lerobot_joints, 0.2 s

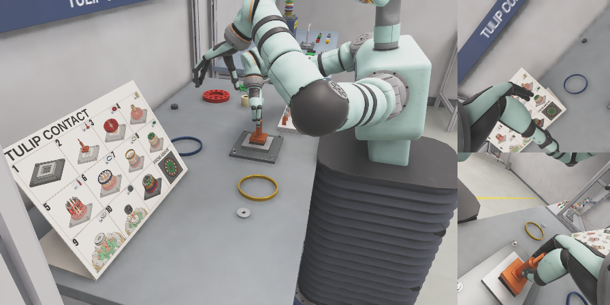R joints 70 23 -44 103 114 -99 17, 389 72 92, -14 -1 -99, -13 99 1, 6, tips 13 26 104, 13 52 105, 6 38 53. L joints 79 91 -32 122 122 -109 89, 455 283 287, 0 0 -100, -100 0 0, 81, tips 13 10 103, 18 -89 104, 3 -89 105. Torso joints 206. Base. Camera 192 1031 563, 25 -82 -51, -95 -30 1
{"right_j1.pos": 69.8, "right_j2.pos": 23.3, "right_j3.pos": -44.2, "right_j4.pos": 102.5, "right_j5.pos": 114.2, "right_j6.pos": -98.8, "right_j7.pos": 16.7, "right_grip.pos": 8, "right_thumb_x.pos": 13.4, "right_thumb_y.pos": 26.2, "right_thumb_z.pos": 104.0, "right_index_x.pos": 12.8, "right_index_y.pos": 52.5, "right_index_z.pos": 104.8, "right_middle_x.pos": 5.6, "right_middle_y.pos": 37.9, "right_middle_z.pos": 52.9, "left_j1.pos": 79.0, "left_j2.pos": 91.0, "left_j3.pos": -31.7, "left_j4.pos": 122.3, "left_j5.pos": 122.5, "left_j6.pos": -109.4, "left_j7.pos": 88.6, "left_grip.pos": 100, "left_thumb_x.pos": 12.7, "left_thumb_y.pos": 10.3, "left_thumb_z.pos": 103.3, "left_index_x.pos": 17.8, "left_index_y.pos": -89.0, "left_index_z.pos": 104.3, "left_middle_x.pos": 3.4, "left_middle_y.pos": -89.5, "left_middle_z.pos": 105.3, "t1.pos": 205.8, "forward.pos": 0.0, "left.pos": 0.0, "turn_left.pos": 0.0}

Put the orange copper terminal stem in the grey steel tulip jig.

{"right_j1.pos": 69.8, "right_j2.pos": 23.2, "right_j3.pos": -44.0, "right_j4.pos": 101.9, "right_j5.pos": 115.2, "right_j6.pos": -99.3, "right_j7.pos": 14.9, "right_grip.pos": 0, "right_thumb_x.pos": 15.9, "right_thumb_y.pos": 46.1, "right_thumb_z.pos": 96.0, "right_index_x.pos": 15.8, "right_index_y.pos": 33.5, "right_index_z.pos": 97.2, "right_middle_x.pos": 5.6, "right_middle_y.pos": 37.9, "right_middle_z.pos": 52.9, "left_j1.pos": 79.0, "left_j2.pos": 91.1, "left_j3.pos": -31.7, "left_j4.pos": 122.4, "left_j5.pos": 122.5, "left_j6.pos": -109.4, "left_j7.pos": 88.6, "left_grip.pos": 100, "left_thumb_x.pos": 12.7, "left_thumb_y.pos": 10.3, "left_thumb_z.pos": 103.3, "left_index_x.pos": 17.8, "left_index_y.pos": -89.0, "left_index_z.pos": 104.3, "left_middle_x.pos": 3.4, "left_middle_y.pos": -89.5, "left_middle_z.pos": 105.3, "t1.pos": 205.9, "forward.pos": 0.0, "left.pos": 0.1, "turn_left.pos": 0.0}
